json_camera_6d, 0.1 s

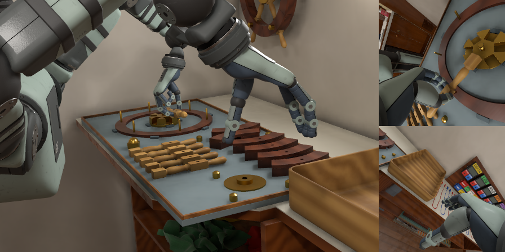R 98 7 686, 7 96 28, 98 -12 18, 81, tips 13 -10 103, 18 89 104, 3 90 105, -11 90 102. L -40 -43 1501, 44 88 20, 85 -48 20, 13, tips 14 -27 104, 20 -53 105, 6 -52 105, -8 -36 47. Base. Camera 438, -7 -96 -27
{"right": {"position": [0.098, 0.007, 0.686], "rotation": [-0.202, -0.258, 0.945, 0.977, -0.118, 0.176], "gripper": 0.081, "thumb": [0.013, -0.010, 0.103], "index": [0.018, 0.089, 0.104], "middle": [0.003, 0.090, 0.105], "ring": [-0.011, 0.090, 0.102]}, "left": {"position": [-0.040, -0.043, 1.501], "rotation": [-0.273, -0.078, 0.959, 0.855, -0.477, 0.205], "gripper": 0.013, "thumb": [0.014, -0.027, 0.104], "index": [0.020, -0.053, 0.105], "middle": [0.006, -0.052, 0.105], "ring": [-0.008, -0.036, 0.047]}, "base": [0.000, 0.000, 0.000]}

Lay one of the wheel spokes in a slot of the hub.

{"right": {"position": [0.098, 0.007, 0.686], "rotation": [-0.202, -0.258, 0.945, 0.977, -0.118, 0.176], "gripper": 0.081, "thumb": [0.013, -0.010, 0.103], "index": [0.018, 0.089, 0.104], "middle": [0.003, 0.090, 0.105], "ring": [-0.011, 0.090, 0.102]}, "left": {"position": [-0.039, -0.038, 1.503], "rotation": [-0.276, -0.074, 0.958, 0.853, -0.478, 0.209], "gripper": 0.000, "thumb": [0.016, -0.044, 0.098], "index": [0.019, -0.044, 0.102], "middle": [0.005, -0.044, 0.101], "ring": [-0.008, -0.035, 0.048]}, "base": [0.000, 0.000, 0.000]}
